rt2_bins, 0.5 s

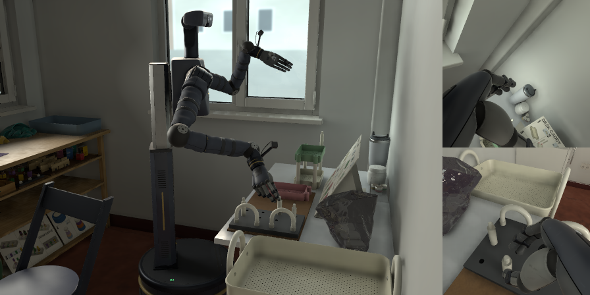R 350 -571 100, 52 -19 -83, -34 -94 0, 31, tips 15 24 125, 23 69 125, 6 70 125, -10 40 66, -22 39 60. L 540 115 583, 38 -86 -33, -84 -47 25, 96, tips 15 12 123, 21 -106 124, 4 -106 125, -13 -107 122, -28 -104 102. Base. Camera -30 -2039 690, 11 96 -25, 99 -11 0

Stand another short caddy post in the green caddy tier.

0 136 125 109 128 128 128 173 128 128 128 128 128 128 128 128 128 128 128 128 128 128 128 128 128 128 128 128 128 0 128 128 128 128 128 128 128 128 128 128 128 128 128 128 128 128 128 128
